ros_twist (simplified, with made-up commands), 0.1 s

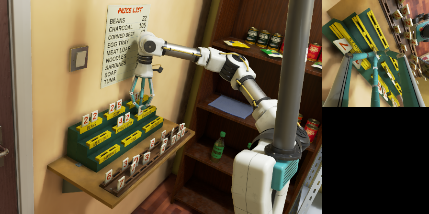R 702 -162 131, -8 2 -100, -65 75 7, 1, tips 0 -6 198, 9 5 199, -5 2 199. Base. Camera -80 733 711, 54 -72 -43, -74 -65 17

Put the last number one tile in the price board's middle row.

twist: {linear: {x: 0.001, y: 0.007, z: -0.015}, angular: {x: 0.00, y: 0.00, z: 0.00}}
gripper: {position: 0.000}
thumb: {thumb_x: 0.000, thumb_y: -0.100, thumb_z: 0.020}
index: {index_x: 0.110, index_y: 0.061, index_z: 0.030}
middle: {middle_x: -0.120, middle_y: 0.070, middle_z: 0.030}
cmd_vel: {linear: {x: 0.000, y: 0.000}, angular: {z: 0.00}}
